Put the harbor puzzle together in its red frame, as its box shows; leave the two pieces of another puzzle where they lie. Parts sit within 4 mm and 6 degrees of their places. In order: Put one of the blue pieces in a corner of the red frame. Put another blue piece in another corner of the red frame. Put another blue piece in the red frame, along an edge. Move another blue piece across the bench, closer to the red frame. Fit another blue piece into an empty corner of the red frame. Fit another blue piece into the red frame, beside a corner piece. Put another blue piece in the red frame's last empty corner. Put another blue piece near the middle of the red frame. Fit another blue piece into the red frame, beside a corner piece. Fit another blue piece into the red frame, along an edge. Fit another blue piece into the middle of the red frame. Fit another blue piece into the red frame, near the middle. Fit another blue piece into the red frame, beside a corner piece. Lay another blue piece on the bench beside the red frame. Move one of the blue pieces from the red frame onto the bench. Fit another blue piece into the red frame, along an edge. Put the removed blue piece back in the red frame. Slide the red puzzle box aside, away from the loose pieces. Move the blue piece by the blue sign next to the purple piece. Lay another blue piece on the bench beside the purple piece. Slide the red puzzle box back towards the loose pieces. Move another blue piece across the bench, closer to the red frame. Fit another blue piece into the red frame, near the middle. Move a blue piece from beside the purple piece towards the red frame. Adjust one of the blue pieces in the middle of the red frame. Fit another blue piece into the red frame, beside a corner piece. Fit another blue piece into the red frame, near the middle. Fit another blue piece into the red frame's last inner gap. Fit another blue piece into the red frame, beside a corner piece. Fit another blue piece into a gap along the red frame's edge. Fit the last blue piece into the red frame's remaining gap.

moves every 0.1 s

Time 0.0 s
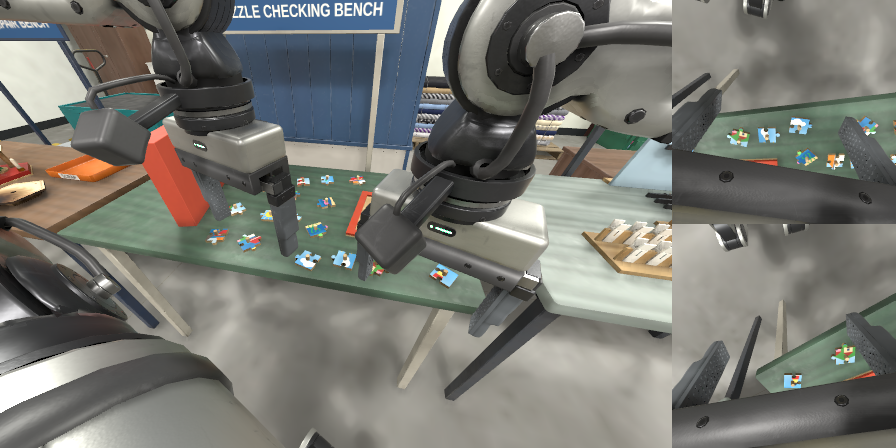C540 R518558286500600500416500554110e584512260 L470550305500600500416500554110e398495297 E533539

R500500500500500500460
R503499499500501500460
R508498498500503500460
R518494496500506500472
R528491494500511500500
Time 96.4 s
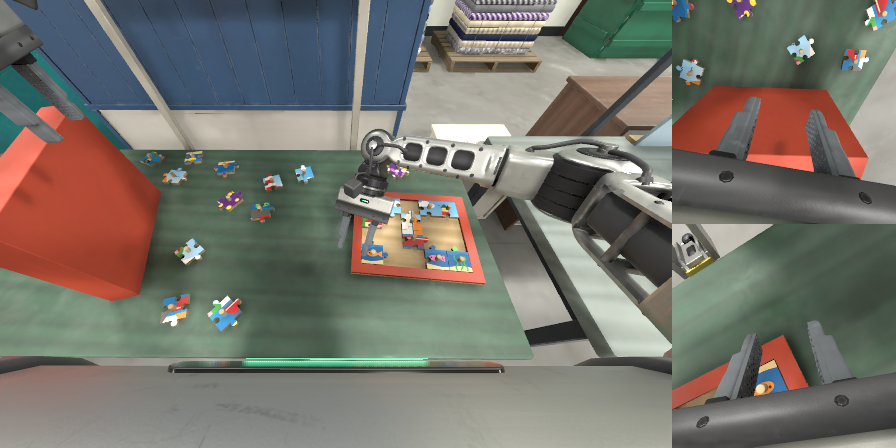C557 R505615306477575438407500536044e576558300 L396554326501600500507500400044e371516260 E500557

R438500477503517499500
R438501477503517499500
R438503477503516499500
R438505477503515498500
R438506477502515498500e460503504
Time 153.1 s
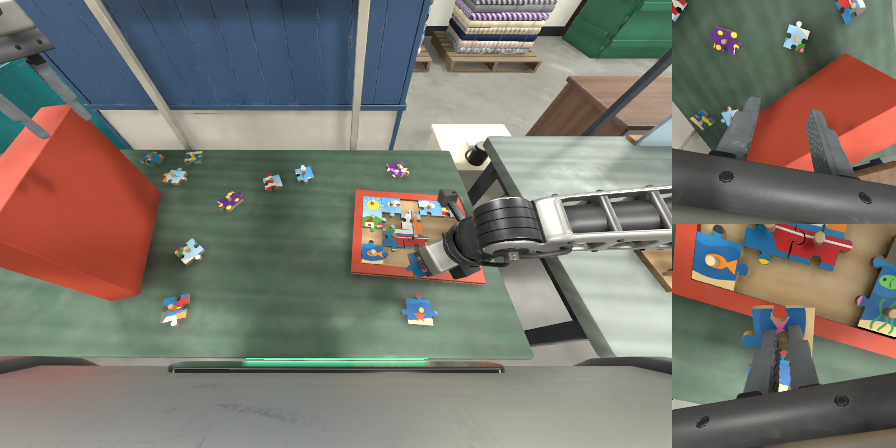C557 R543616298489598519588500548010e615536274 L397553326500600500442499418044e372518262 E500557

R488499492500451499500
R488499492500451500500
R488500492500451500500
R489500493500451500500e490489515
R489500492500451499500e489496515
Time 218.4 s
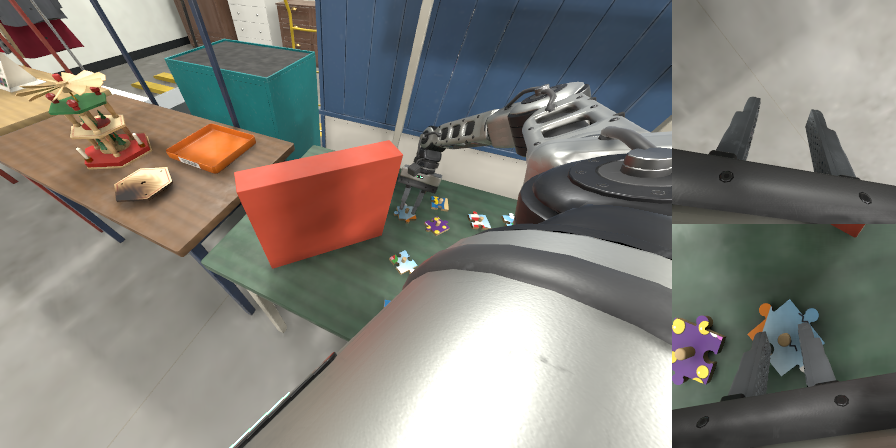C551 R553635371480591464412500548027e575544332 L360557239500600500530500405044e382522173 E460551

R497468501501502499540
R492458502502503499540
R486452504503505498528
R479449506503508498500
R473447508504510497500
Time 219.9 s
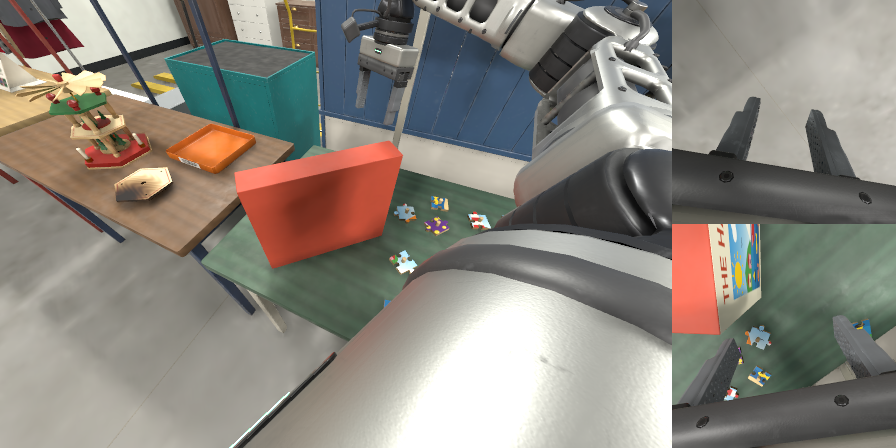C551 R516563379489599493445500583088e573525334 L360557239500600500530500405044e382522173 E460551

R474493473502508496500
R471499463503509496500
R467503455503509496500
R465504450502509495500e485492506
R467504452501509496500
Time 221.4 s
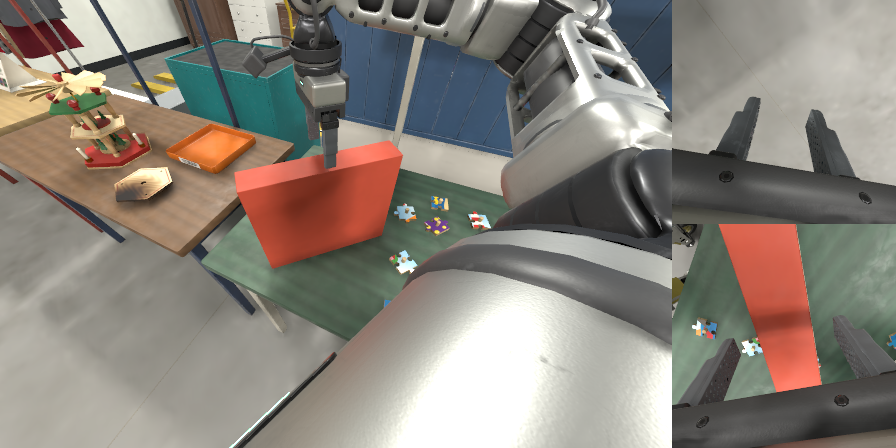C551 R489564344500600500466500594088e561521339 L360557239500600500530500405044e382522173 E460551

R501525500
R500532501
R500535501
R501534500
R500529500500501500497e502505500
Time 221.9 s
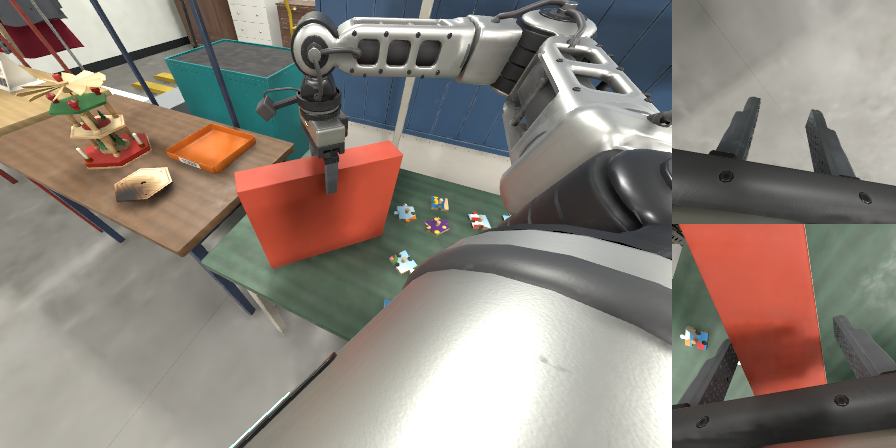C551 R490579344500600500466500594088e562527339 L360557239500600500530500405044e382522173 E460551

R500520500e500502500
R499511500501500500497
R500505499500500500497
R500502499500500500497
R500501500500500500497
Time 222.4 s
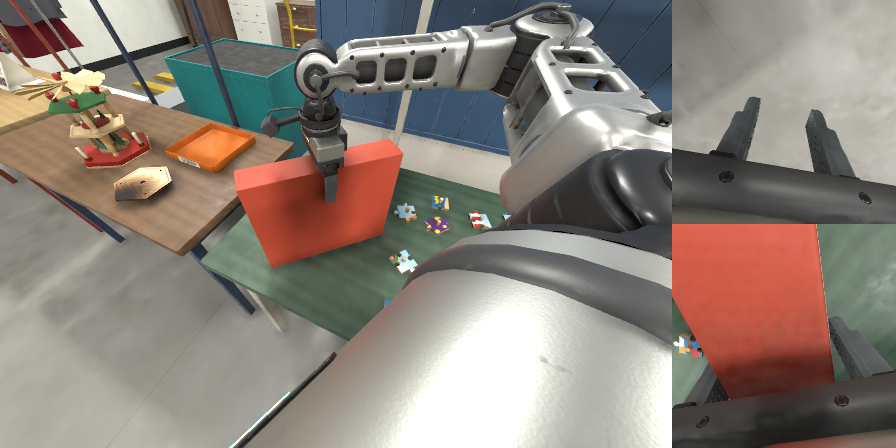C551 R490586344500600500466500594080e561527339 L360556239500600500530500405044e382522174 E460551

R500500500500500500497
R500500500500500500497
R500500501500500500497
R500500500500500500497
R500500500500500500497
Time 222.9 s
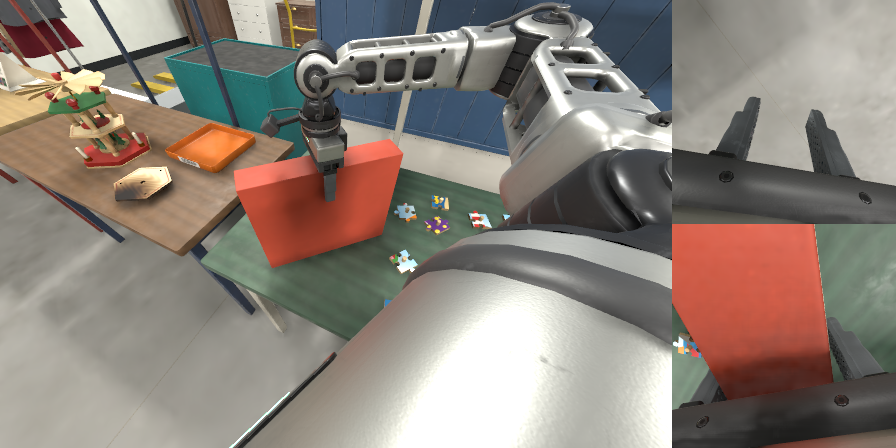C551 R490586344500600500466500594073e561527340 L360556239500600500530500405044e382522174 E460551

R500500500500500500497
R500500500500500500497
R500500500500500500497
R500500500500500500497
R500500500500500500497
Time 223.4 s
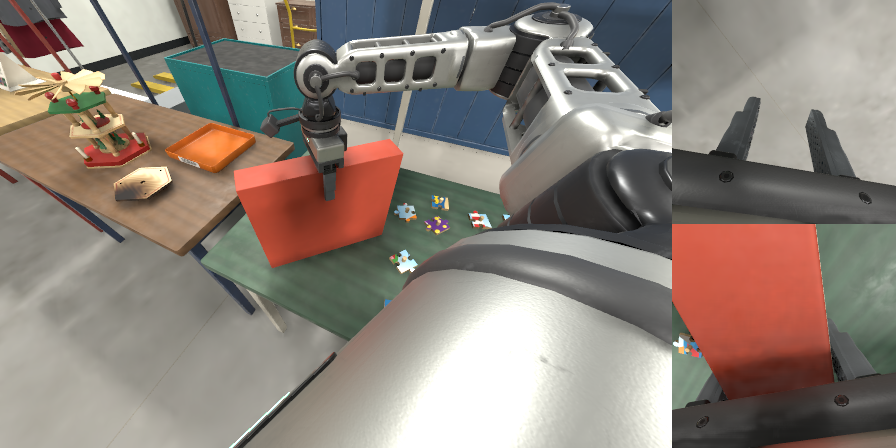C551 R490586344500600500466500594065e561527340 L360556239500600500530500405044e382522174 E460551

R500500500500500500497
R500500500500500500497
R500500500500500500497
R500500500500500500497
hold
R500500500500500500497
R500499500
R500497500
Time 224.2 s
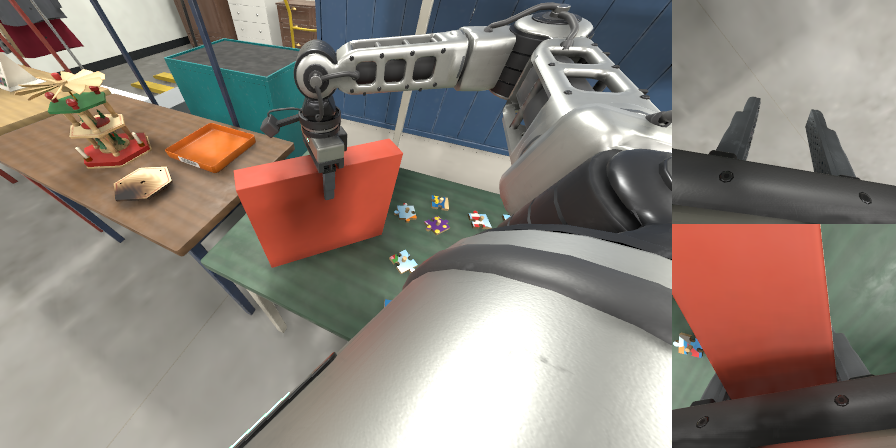C551 R490586344500600500466500594060e561527340 L360556239500600500530500405044e382522174 E460551

R500494500500500500497
R500492500
R500492500
R500494500
hold
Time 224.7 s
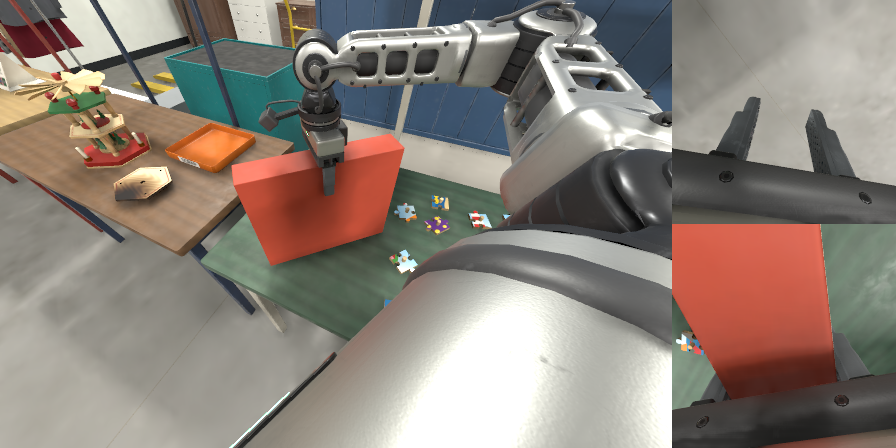C551 R490583344500600500466500594060e562526339 L360556239500600500530500405044e382522174 E460551

hold
hold
R503500501500497500500
R507500503500493500500
R512499505500487500500
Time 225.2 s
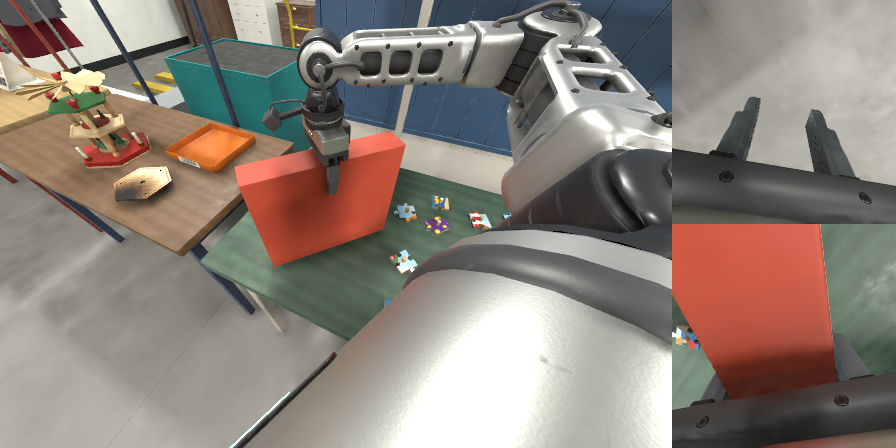C551 R492583345500600500460500592060e563526339 L360556239500600500530500405044e382522174 E460551

R516499507500480500500
R518499507500476500500
R518500507500474500500
R517500507500473500500
R517499507500472500500
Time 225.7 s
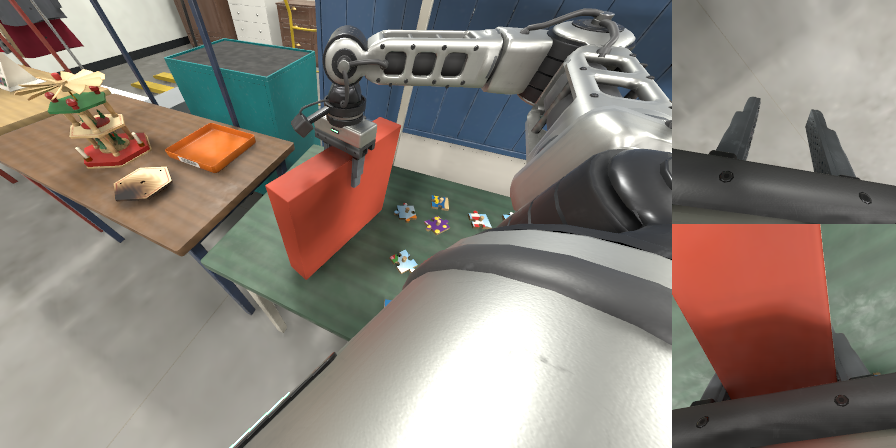C551 R501583348500600500423500564060e571528335 L360556239500600500530500405044e382522174 E460551

R517499507500472500500
R517500507500473500500
R518500507500474500500e513500492
R518500508500477500500e512499492
R514502506500484500500
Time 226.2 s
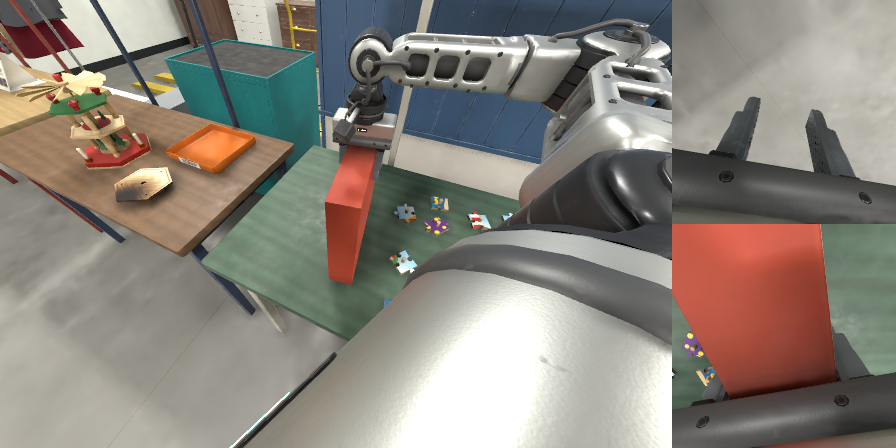C551 R509584352500600500403500526060e579530331 L360556239500600500530500405044e382522173 E460551

R509505504500492500500
R504506501500497499500
R501506500
R499504500500500500500
R500502500500500501528
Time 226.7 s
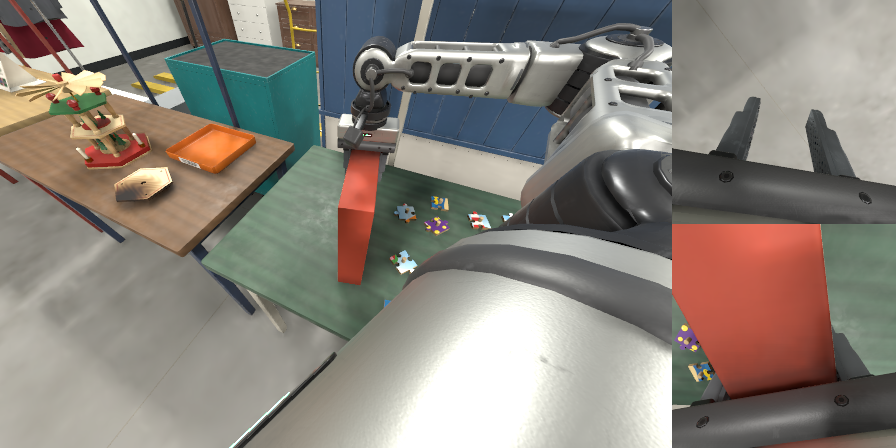C551 R512587353500600500402500518060e580530330 L360557239500600500530500405044e382522173 E460551

hold
hold
hold
R500499500
R500494500
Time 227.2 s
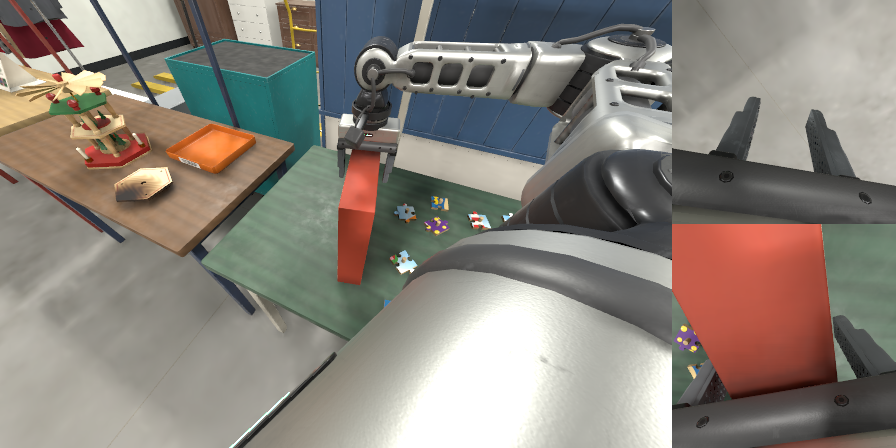C551 R512587353500600500402500518088e580530330 L360557239500600500530500405044e382522173 E460551

R500486500
R499474500
R500464500
R500459500
R500460500
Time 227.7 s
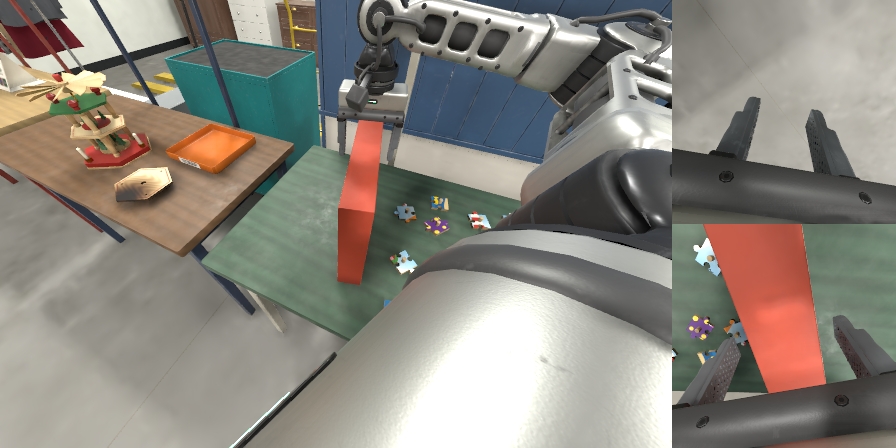C551 R512570353499600500402499518088e580528330 L360557239500600500530500405044e382522173 E460551

R500469500
R500480500
R500491500
hold
hold
B500500501
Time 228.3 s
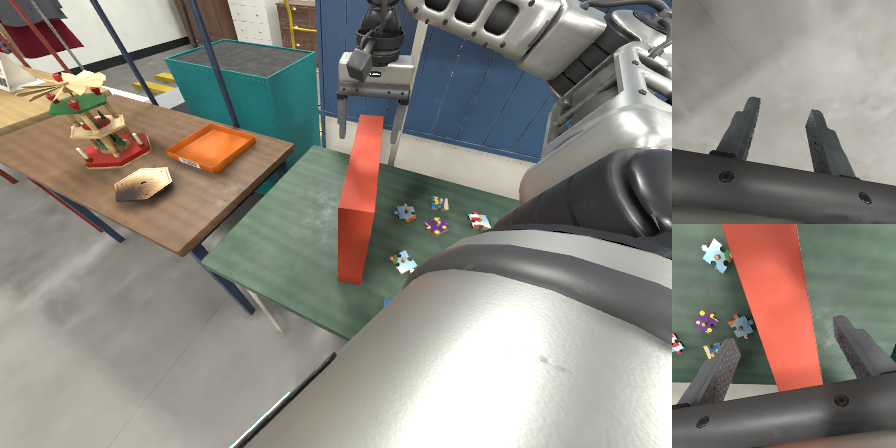C551 R512563353500600500402500518088e578526331 L360557239500600500530500405044e382522173 E460551

B500500509
B500500523
R499500500 B500500539
L499500498 B500500553
R498500500 B500500564
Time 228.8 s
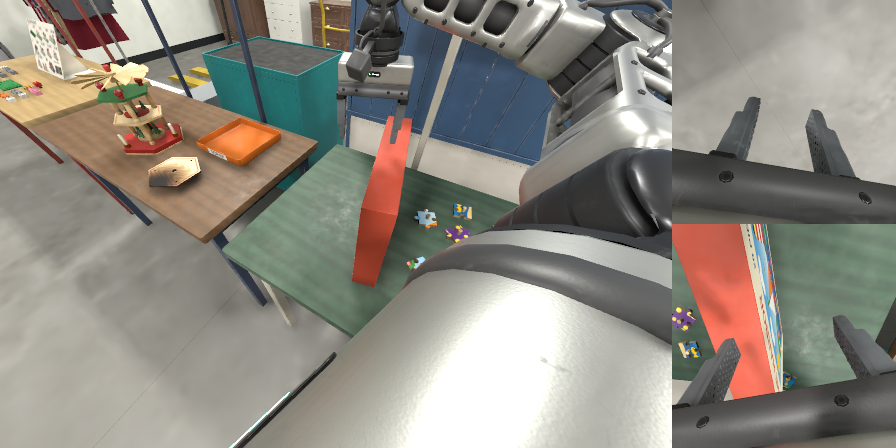C551 R512563353500600500402500518088e578526331 L360557239500600500530500405044e382522173 E460551

L500500499 B500500570
B500500571
B500500567
B500500560
B500500549
